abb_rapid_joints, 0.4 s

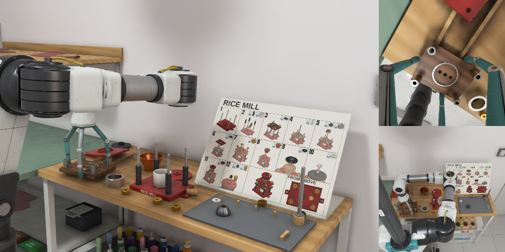R joints 90 19 -91 107 -94 89 -7, 392 60 24, 0 0 -100, 8 -100 0, 131, tips 0 -73 200, 62 36 199, -61 35 199. Torso joints 323. Base. Camera -531 -906 471, 83 50 -22, 52 -85 2
MoveAbsJ [89.6,18.7,-91.2,106.8,-94.3,88.8,-6.5], vmax, fine, tool0;
g_MoveTo 130.9;
Set_thumb [0.0,-72.9,199.7];
Set_index [62.4,35.9,199.3];
Set_middle [-61.3,35.3,199.2];
Set_torso [322.8];
Set_base [0.0,0.0,0.0];

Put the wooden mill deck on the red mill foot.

MoveAbsJ [89.6,18.7,-91.2,106.9,-94.3,88.8,-6.5], vmax, fine, tool0;
g_MoveTo 116.7;
Set_thumb [0.0,-67.5,199.7];
Set_index [52.9,31.1,200.1];
Set_middle [-52.4,30.1,200.0];
